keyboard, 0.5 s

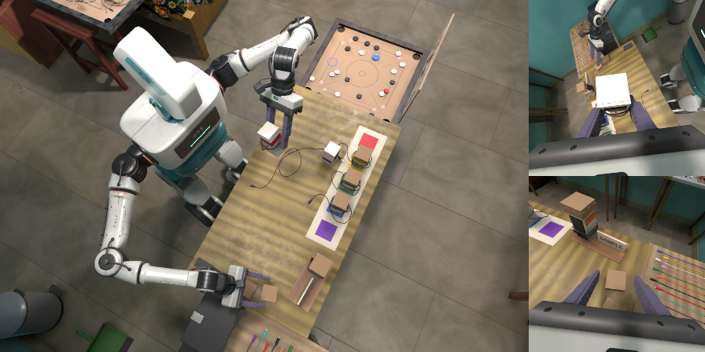R -94 1334 16, 62 77 -11, -20 2 -98, 80. L -32 1027 466, -13 83 -55, -73 29 61, 52. Base. Camera 1416, -7 95 32, 100 7 0

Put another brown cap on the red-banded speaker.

R> d2 f6 s1 k1 L> x9
